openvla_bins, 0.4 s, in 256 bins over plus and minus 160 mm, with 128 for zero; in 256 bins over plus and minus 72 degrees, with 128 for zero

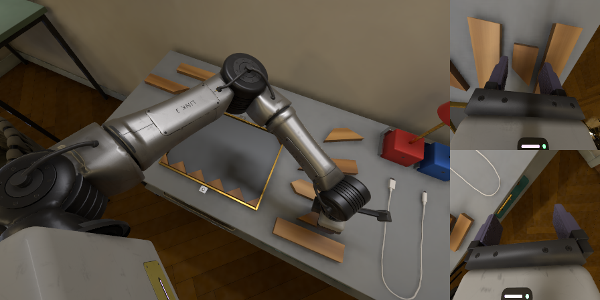R 427 430 327, 44 21 88, 42 81 -40, 94. L 289 191 562, 23 53 82, -41 81 -41, 57. Base. Head 56 63. Camera 650, 0 -45 -89

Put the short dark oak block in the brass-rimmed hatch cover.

128 128 128 128 128 128 255 130 134 138 128 128 128 155 128 128 128 128 128
